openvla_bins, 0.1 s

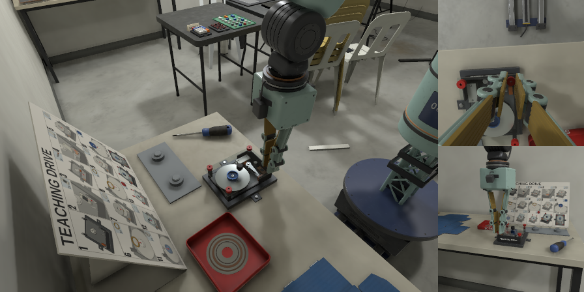R 139 43 693, 3 73 68, 37 63 -69, 15. Base. Camera 1360, -3 -73 -68

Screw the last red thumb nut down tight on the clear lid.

128 128 128 129 151 150 11 128 128 128
